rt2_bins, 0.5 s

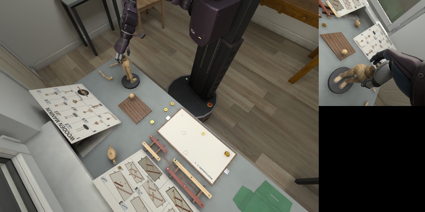R 524 -123 946, 6 -10 -99, 91 41 1, 57, tips 13 4 105, 20 74 105, 5 75 106, -9 34 52, -18 33 47. Base. Camera 693 535 1606, -23 -40 -89, -84 53 -2

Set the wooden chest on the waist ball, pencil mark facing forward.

0 127 129 146 128 128 128 70 128 128 128 128 128 128 128 128 128 128 128 129 127 128 130 128 128 128
